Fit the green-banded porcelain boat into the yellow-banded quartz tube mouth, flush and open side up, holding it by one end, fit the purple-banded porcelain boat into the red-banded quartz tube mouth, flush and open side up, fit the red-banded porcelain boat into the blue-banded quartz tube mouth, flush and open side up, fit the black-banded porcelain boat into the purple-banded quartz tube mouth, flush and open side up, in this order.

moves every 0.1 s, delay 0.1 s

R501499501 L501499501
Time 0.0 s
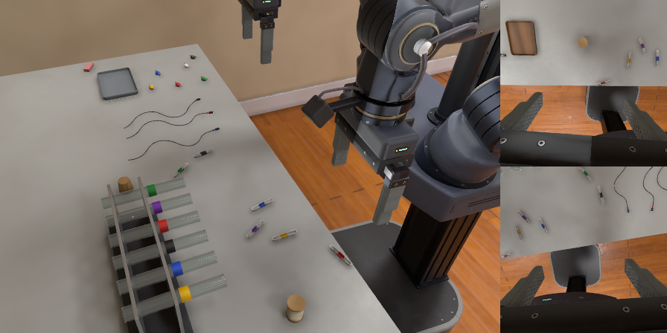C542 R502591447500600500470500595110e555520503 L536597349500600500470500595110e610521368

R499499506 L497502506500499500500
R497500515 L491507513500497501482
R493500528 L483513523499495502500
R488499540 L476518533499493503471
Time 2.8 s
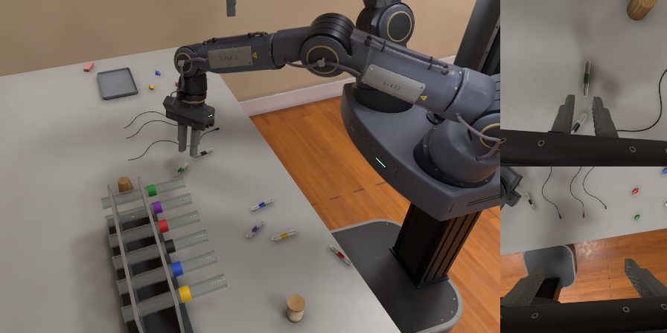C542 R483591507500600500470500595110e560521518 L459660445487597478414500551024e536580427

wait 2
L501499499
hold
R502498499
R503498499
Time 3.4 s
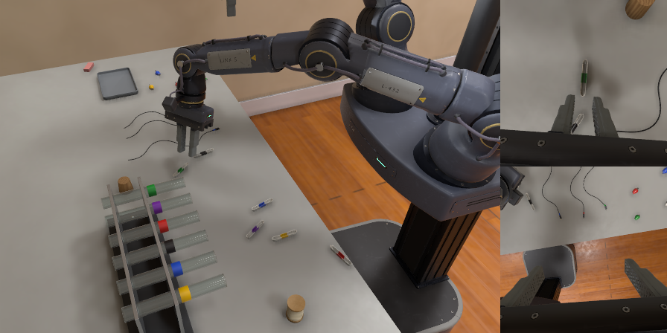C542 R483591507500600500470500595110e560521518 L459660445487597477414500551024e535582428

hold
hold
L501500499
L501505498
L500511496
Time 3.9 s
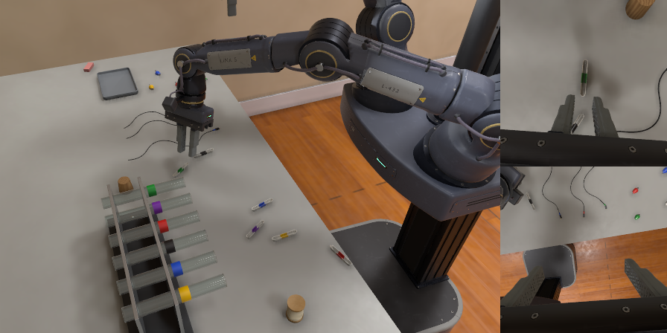C542 R483591507500600500470500595110e560521518 L459661445487597477414500551024e535582428

L499515494
L499515495501500501500
L500511496
L501506497500500500483
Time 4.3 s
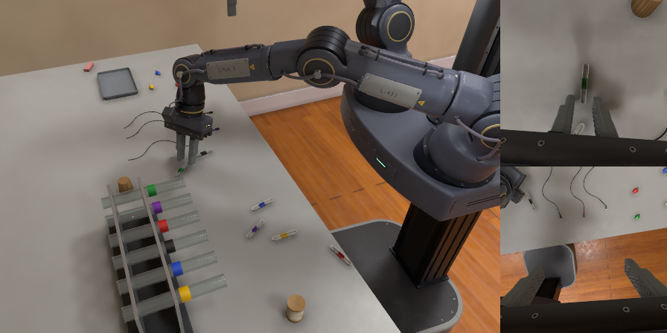C542 R483591507500600500470500595110e560521518 L458667444487597478414500551024e535586427

L501503498
hold
R501499499
hold
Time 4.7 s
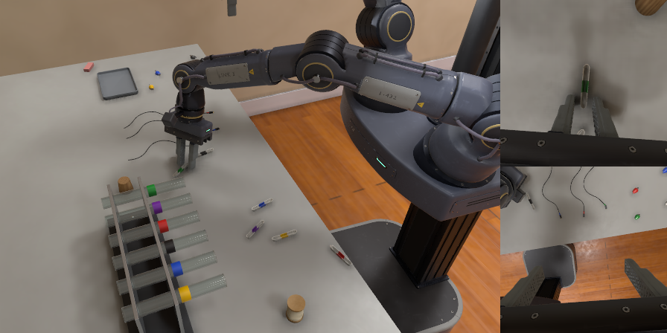C542 R483591507500600500470500595110e560521518 L458669443487597478414500551024e534588427

hold
hold
hold
L501499500500500501497
hold
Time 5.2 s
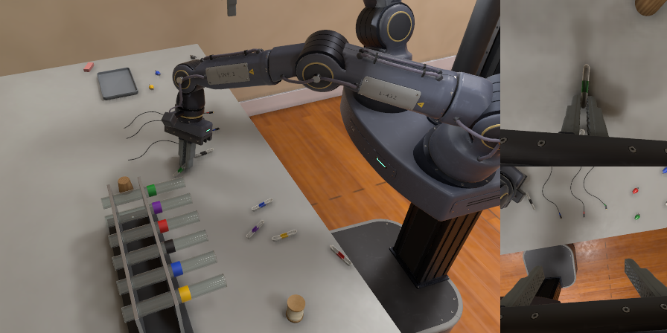C542 R483591506500600500470500595110e560521518 L458669443487597478414500551008e534588427

hold
L502499499
hold
hold
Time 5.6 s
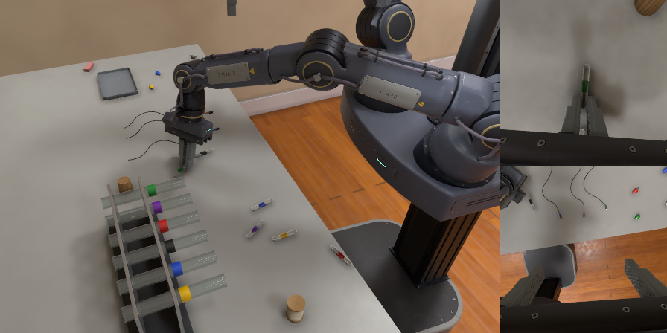C542 R483591507500600500470500595110e560521518 L458669443486597478414500551008e534587427

L505493494500501500500
L510486487500503500500
L516482475500506500500e504456476
L522483464500508500500e508450468
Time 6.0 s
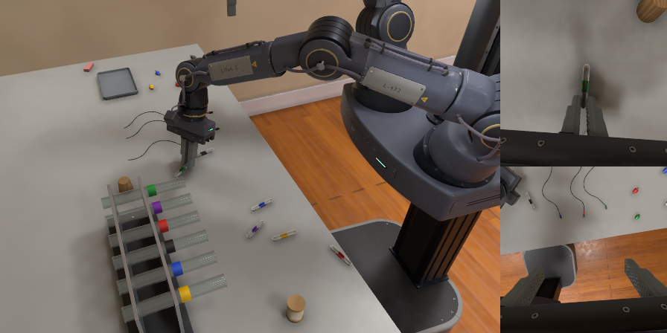C542 R483591507500600500470500595110e560521518 L459666441486596478415500552008e535580425

L525485457501509500500e511452466
L526487457501509499500
L525489456500509499500
L525489455500509499500
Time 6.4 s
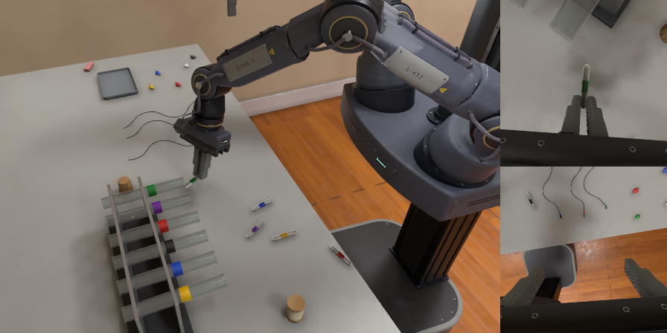C542 R483591506500600500470500595110e560521518 L469660424483597481422499563008e540559411

L524490456500509499500
L524491454500509500500
L524491454500509500500
L523491455500509499500
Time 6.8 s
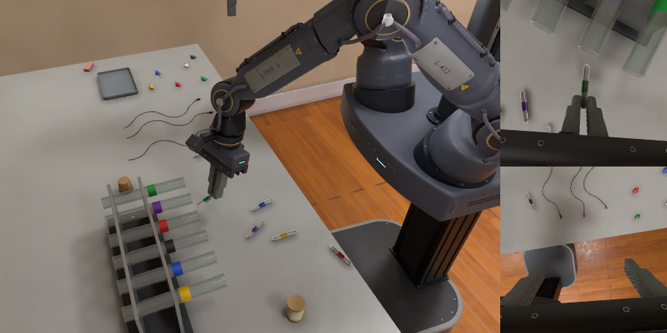C542 R483591506500600500470500595110e560521518 L479656404481597483432499573008e547547396

L523492454499509499500
L523493455500508500500
L523492453500508500500e523490462
L522492453500509500500
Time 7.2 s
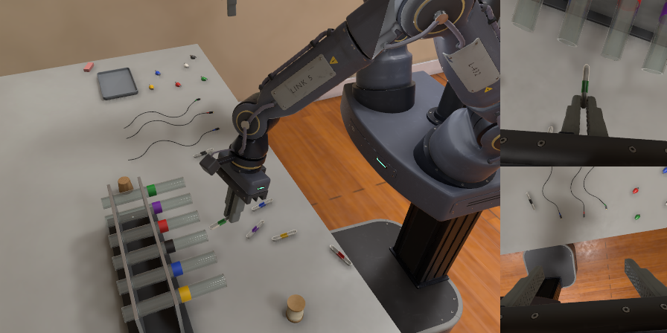C542 R483591506500600500470500595110e560521518 L490652382479597486444499583008e555540382

L522493454500509500500
L521493456500509499500
L519494456500508499500
L515495461500507500500
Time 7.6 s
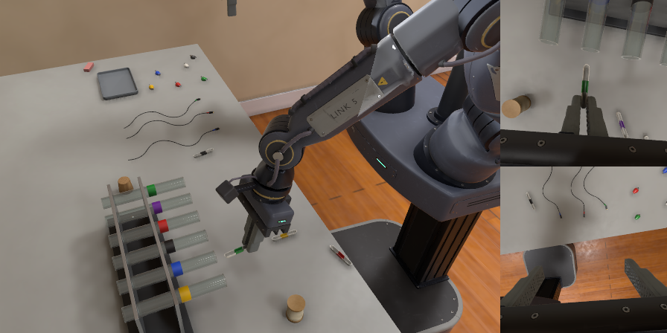C542 R483591506500600500470500595110e560521518 L499649362477597489456500590008e567537367

L510496470500506500500
L504497480500504500500
L501498490
hold
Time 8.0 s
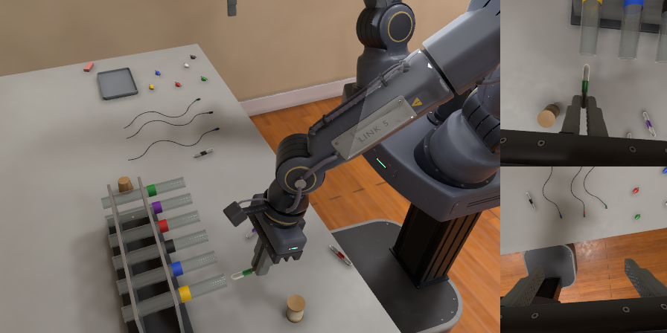C542 R483591506500600500470500595110e560521518 L502648351477597491462500593008e573538358

hold
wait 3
L502499501
hold
hold
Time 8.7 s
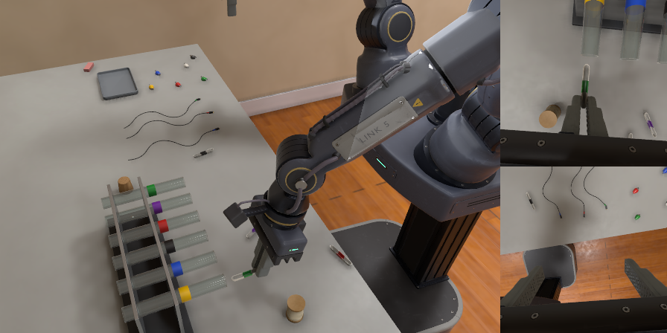C542 R483591506500600500470500595110e560521518 L502648351477597491462500593008e573538358

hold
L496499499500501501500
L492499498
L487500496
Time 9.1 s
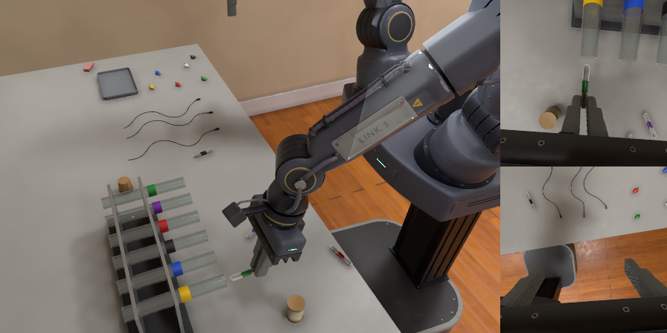C542 R483591506500600500470500595110e560521518 L502648351476597491463500593008e573538358

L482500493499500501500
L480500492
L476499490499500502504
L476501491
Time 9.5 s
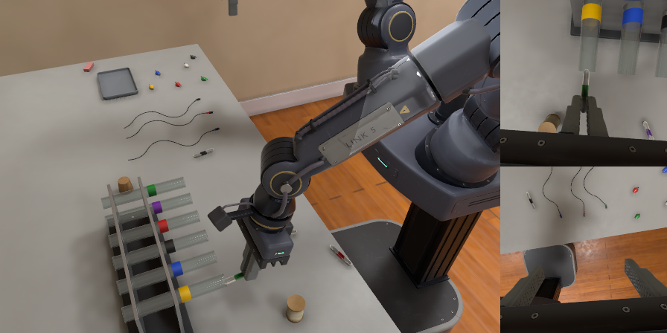C542 R484591507500600500470500595110e560521518 L497648349478597491463500593008e570541357

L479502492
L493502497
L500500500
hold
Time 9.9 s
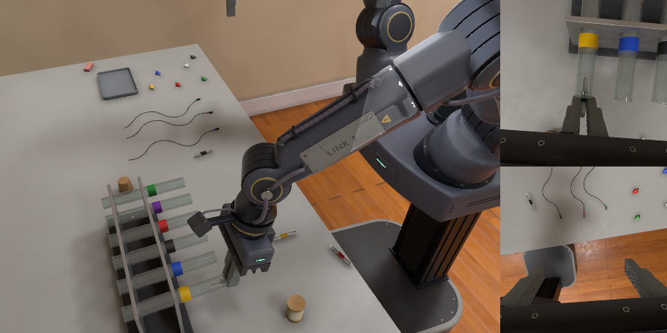C542 R483591506500600500470500595110e560521518 L489648346476596490463500593008e566544356

L502500501
L501500500
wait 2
L504500501
L507500502
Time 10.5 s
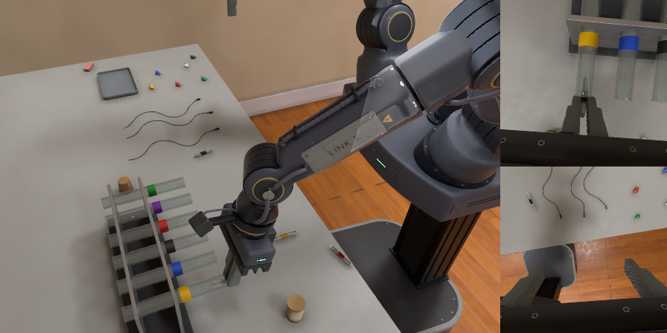C542 R483591506500600500470500595110e560521518 L490648346475596490463500593008e566544356

L511499504
L514499506
L515498506
L514499505
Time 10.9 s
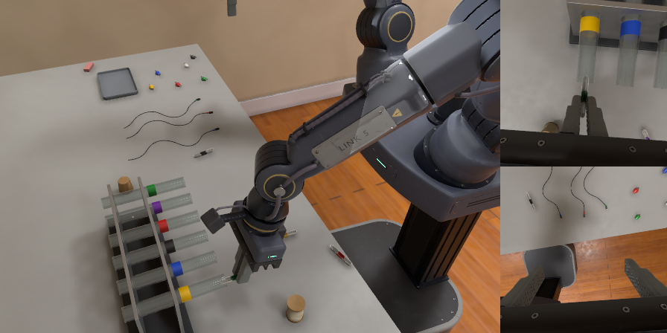C542 R483591506500600500470500595110e560521518 L494648348476596490463500593008e568542357

L511504504501500499500
L507512503501500498500
L502523501501500497500
L499532499502500496500
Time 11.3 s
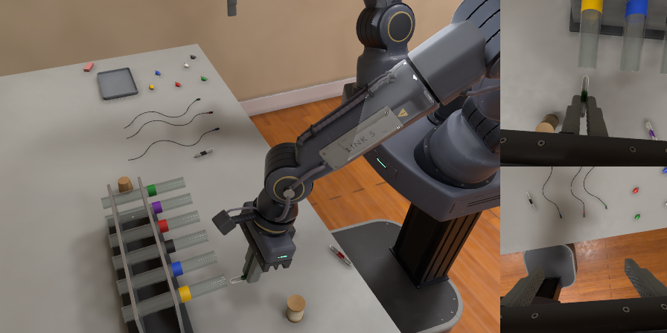C542 R483591506500600500470500595110e560521518 L498652350477597491463500593008e569541357

L497534498502500497500e481525490
L498530499501500497500e483523492
L499520500
L500511500500500499500
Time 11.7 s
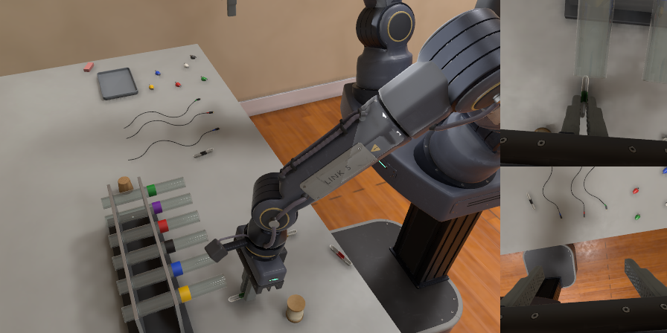C542 R483591506500600500470500595110e560521518 L497666349483598493463500593008e562550354

L501505500
L501503500500500500516
hold
hold
